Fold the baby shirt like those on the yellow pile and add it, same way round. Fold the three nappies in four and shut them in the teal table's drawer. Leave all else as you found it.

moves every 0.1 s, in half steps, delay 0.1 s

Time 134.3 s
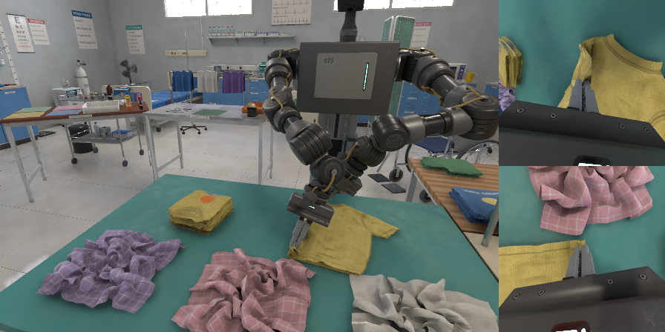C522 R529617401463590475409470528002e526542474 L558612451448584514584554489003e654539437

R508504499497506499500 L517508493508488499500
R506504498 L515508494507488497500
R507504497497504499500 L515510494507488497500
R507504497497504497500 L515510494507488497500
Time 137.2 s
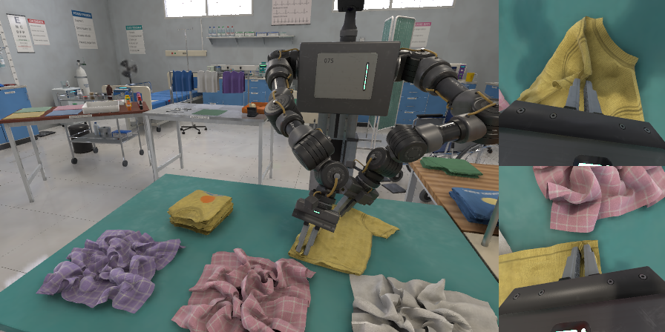C522 R534621400468590472410479538011e527545475 L570620445452587513587545520008e663542439

L502498499
R500498500500500500503 L502498499500500500503
L504496499
R502496499 L504494499
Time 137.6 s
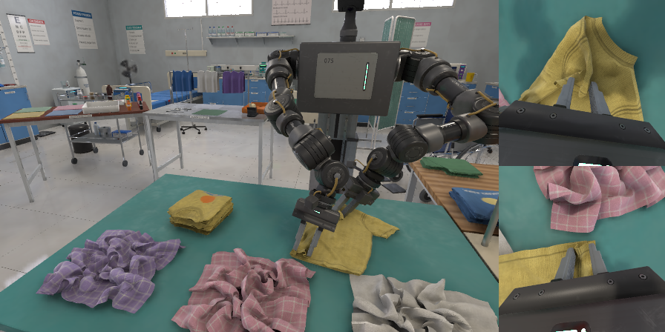C522 R534620400468590472410479538027e527544475 L571619445452587513587545520029e663542439

R503492501500498500500 L506490498
R503488501 L508486499502498499500
R501484502502496499500 L510480498501496497500
R501480502502496499503e496486495 L509476496501496497503
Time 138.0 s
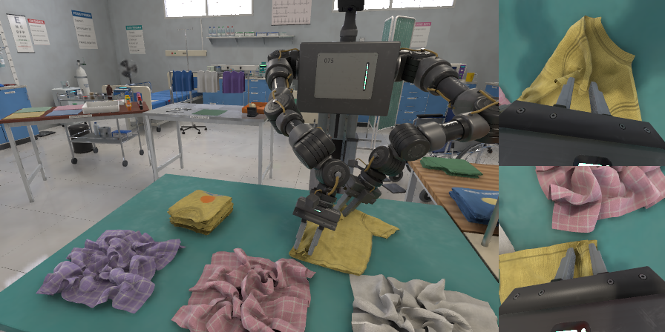C522 R535619400468590472409479537027e527544475 L572618445452587513587545520029e664541438

R503476501502494499500e493484494 L509474494501496497500
R503476503502494499500 L511474496503494497500
R501476504504494499500 L511476496503494497500
R500478504504494499500 L513480495502494495500
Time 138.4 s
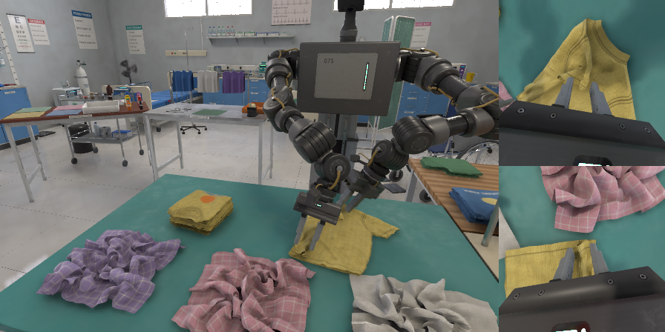C522 R535615400469591472408479534030e526542474 L574613444453587513587543524032e666538437

R501480504504492499500 L513486495502494495500
R501484504504492499500 L512488493503492497500
R500484506504490500500 L512492491505490496500
R500484511506486500500 L513492489504486494500
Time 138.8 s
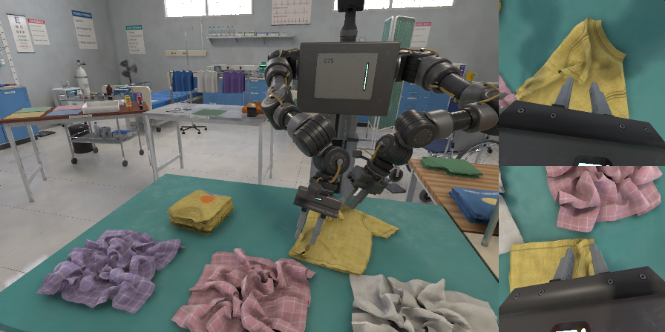C522 R535612400471592473406480529030e524540473 L576610443455588512587540528032e667536437

R500484517507482502500 L511494485505484491500
R498486518509482501500 L511494485505484491500
R499492513 L506496489504488494500
L504498494
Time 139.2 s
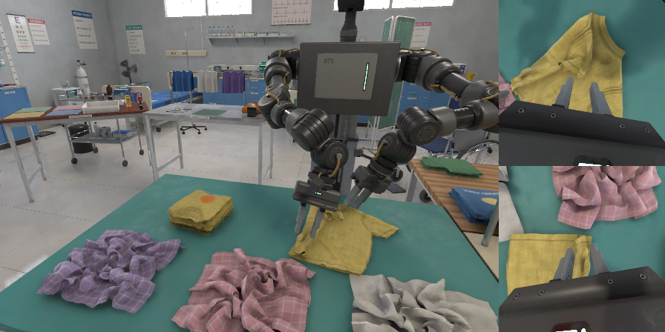C522 R535609403474593474404478518030e521539473 L578609440458590511586536538032e667534436

L502500499500498500500
R501500502500500500500
hold
L500500500
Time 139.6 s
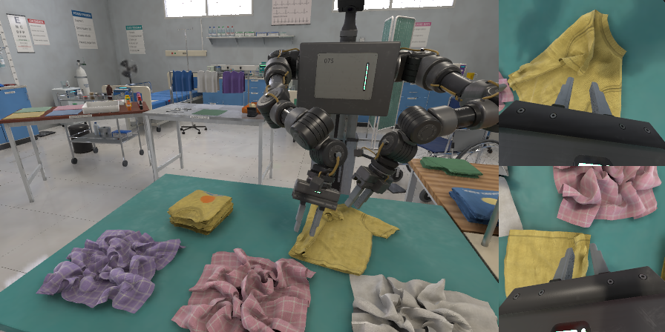C522 R535608404474593474404478516030e521539473 L579609440458590510585535540032e667534436

hold
R500496504503494501500 L502500495501496497500
R503490512504484500500e485478495 L507498486504486494500
R501484523509476501500e473454491 L510494477505478491503
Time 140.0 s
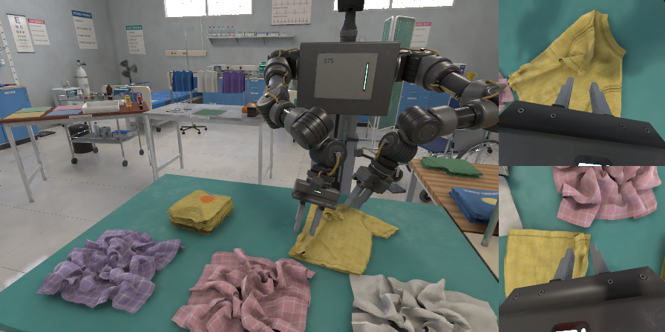C522 R535608404474593475404478515030e521539473 L579609439458590510585534541032e667534436

R498484533512472502500e464442491 L512494471507472491500
R495486541513470501500e462446491 L514494469506470489500
R497488542515468500500e462452496 L513496467506466489500
R495486543515466500500e460462501 L511494463505464490500
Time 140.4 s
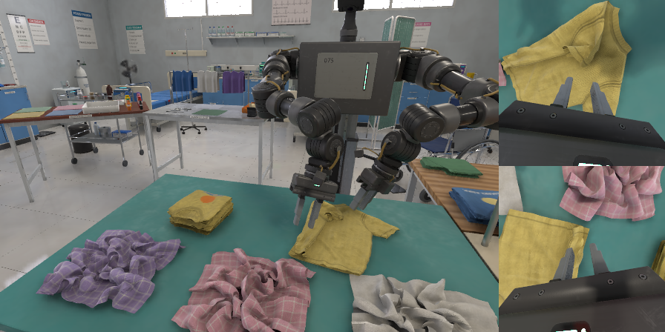C522 R535606409477594476403476498030e515531472 L581608435462592508579527555035e667532436

R496486545515464500500e462466502 L511496463505464490500
R497486546515464500500e461468505 L513496463505464490500
R498486548513462501500e465468503 L512496461506462489500
R498486548513462501500e465464505 L514496458505460490500
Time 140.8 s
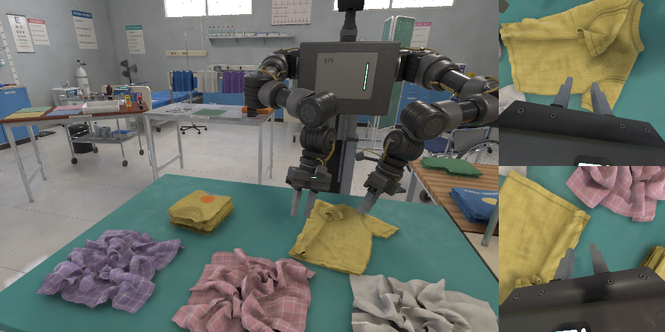C522 R535603417482596480406477473030e507524473 L583607428467595503565520573035e665530435

R498486550513460501500e464464508 L512496459505460490500
R498486548514460499500e468458506 L512496461503458490500
R498488550514458499500e469454508 L512496459503458490500
R496486551514458499500e471446509 L512496459501458491500
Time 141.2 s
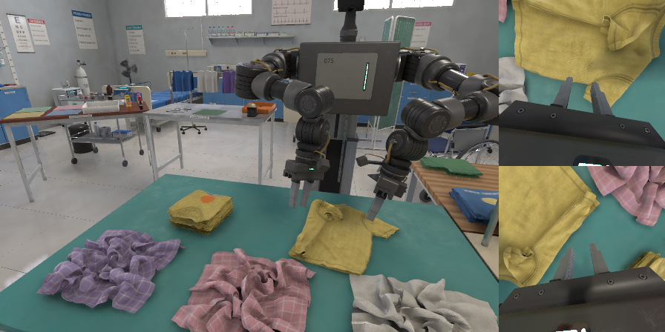C522 R534601427485598484417479449030e500517474 L586607420474596498545514588035e662529435

R496486551513460499500e474448510 L511496457502460493500
R498488550512460497500e474452510 L510498460500460494500
R498492550512460497500e477458511 L512500459500460494500
R498488548509462496500e477460513 L510496460498460494500e480488497
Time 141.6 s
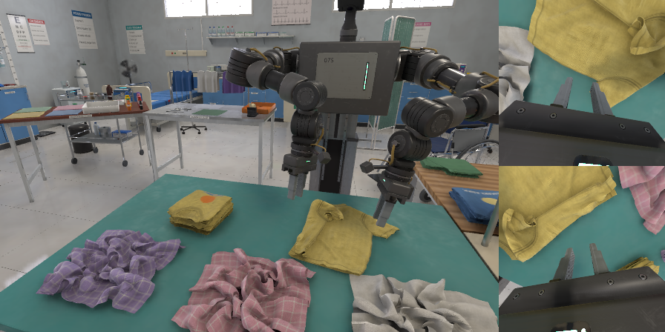C522 R534598436490599489433485427030e495508476 L588606412480598493521511597035e658527434

R498492548509462496500 L509498462498460494500e479482495
R498488544509464496500 L507494463499462496500e474474495
R496492545509464496500 L508498465499464496500
R496492540507468497500 L508498467497468497500
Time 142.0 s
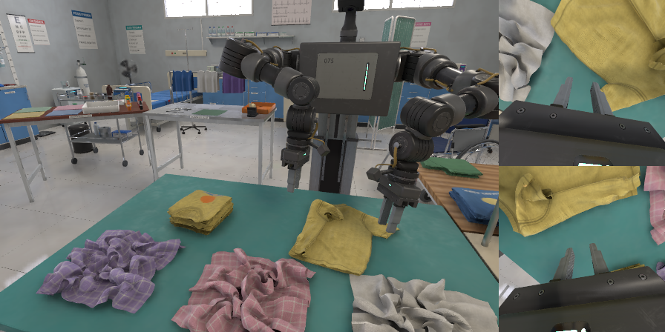C522 R533597445494600493453491412030e490502478 L589606405486598488496512599035e654524434

R498494537507468497500 L509500468497468497500
R499494535506472498500 L508498471497470497500
R498494533506474498500 L506498472497472499500
R497494531505476496500 L503498475497476499500
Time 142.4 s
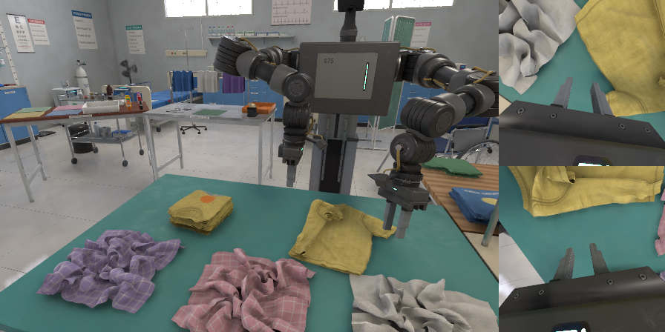C522 R532595452497600497472496404030e486501480 L591606399490598484475513596035e651524434

R498496527505478496500 L505498479497480499500
R498496522503482497500 L504500483497482499500
R500498517504486499500 L503500486497486499500
R501498513502490499500 L503500490498490501500
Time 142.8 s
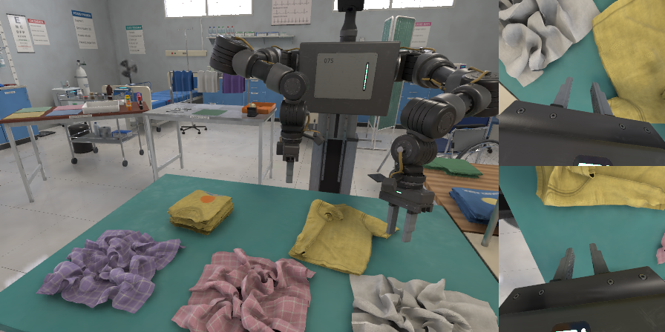C522 R532595457500600499486499401030e483500482 L592605394494598481462515591035e648524434

hold
hold
hold
R507500497500494500500 L496500500500498500500
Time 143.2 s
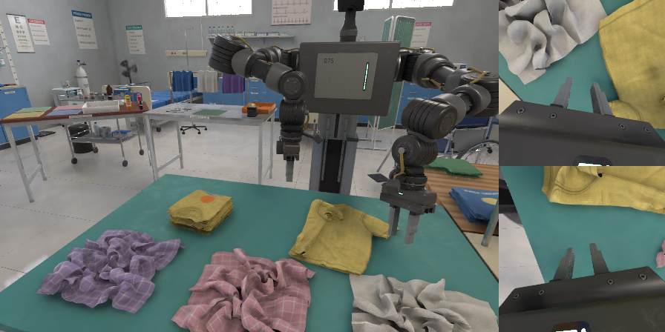C522 R532594459500600500491500400030e482500483 L592605393494598480458516589035e648524434

R515500494499486498500 L493500498500494500500
R523500493497480499500 L491502499501492502500
R525500492497478497500 L491502499501490504500
R529502491497476497500 L489502500500490504500
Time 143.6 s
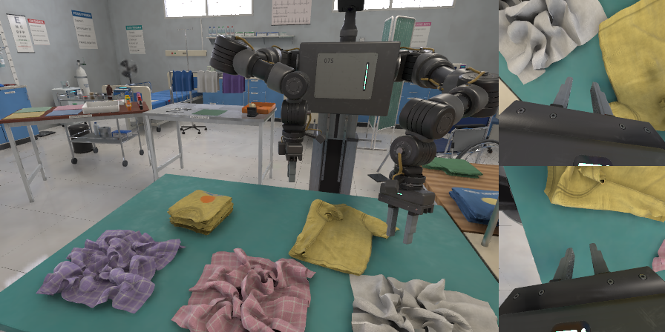C522 R534594458501600499498499400030e484500482 L591605393494598480455515588035e646524434

R530502490497474497500 L487502499500488504500
R534502489495472498500e527496487 L485504500500488504500
R534502489495470498500 L485504500502486506500
R536504488495468498500 L485504500502486506500
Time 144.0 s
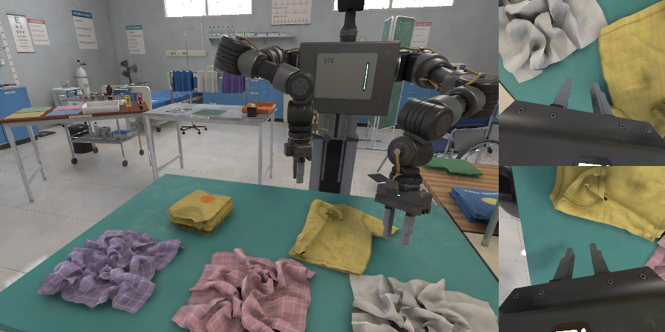C522 R540595456503600497514497401030e487500480 L589606393493598480448514585035e645525435

R538504487495468498500 L485502500502486506500
R540504486493466498500 L482504498500486504500
R540504486493464498500 L482504498500484506497
R544506487493462498500 L482504498500484506500
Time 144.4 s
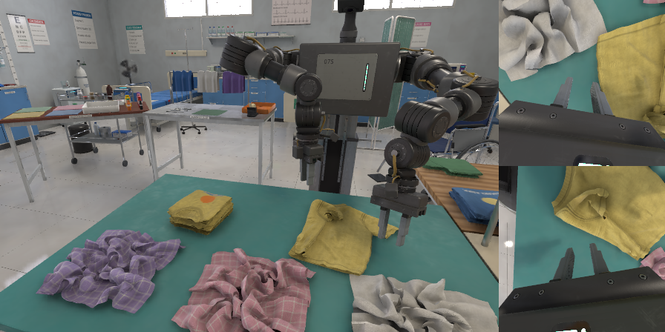C522 R547596454505600494535493406030e492500477 L586607393492598480441511580035e643526435

R544506487493462498500 L482504498502484506500
R545506484491462499500 L480504499502484506500
R545506484491460499500 L482506498502484506500
R545508484491460499500 L483506500500484506500
